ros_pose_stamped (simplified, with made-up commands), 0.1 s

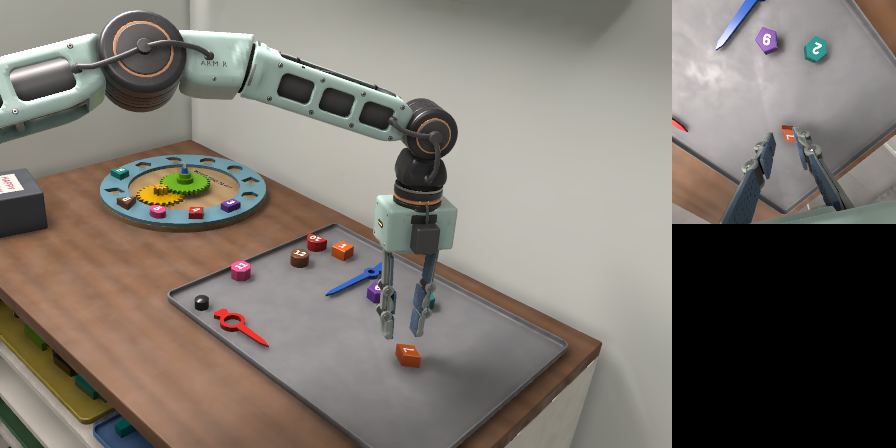R 601 -370 66, -6 -6 -100, 79 -62 -1, 32. Base. Camera -129 -754 639, 72 51 -46, 61 -79 8
pose: {position: {x: 0.6009, y: -0.3695, z: 0.0659}, orientation: {x: 0.899, y: 0.436, z: -0.040, w: 0.014}}
gripper: {position: 0.0323}
base: {forward: 0.0000, left: 0.0000, turn_left: 0.000}

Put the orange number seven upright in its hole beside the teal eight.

pose: {position: {x: 0.5985, y: -0.3865, z: 0.0589}, orientation: {x: 0.897, y: 0.439, z: -0.040, w: 0.019}}
base: {forward: -0.0001, left: 0.0002, turn_left: 0.000}
